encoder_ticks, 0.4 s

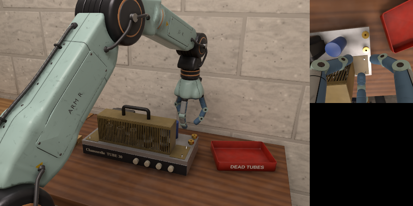R joints 13 32 72 2 67 111, 563 -130 1026, 1 0 -100, -57 -82 0, 39, tips 0 -27 147, 23 13 146, -25 14 147. Torso joints 264. Base. Camera -232 -325 1408, 87 34 -37, 37 -93 0
2196,2407,2871,2071,2813,3312,39,0,-27,147,23,13,146,-25,14,147,264,0,0,2048

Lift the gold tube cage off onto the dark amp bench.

2152,2340,2886,2062,2868,2979,38,0,-27,147,24,14,146,-24,14,146,264,0,0,2048
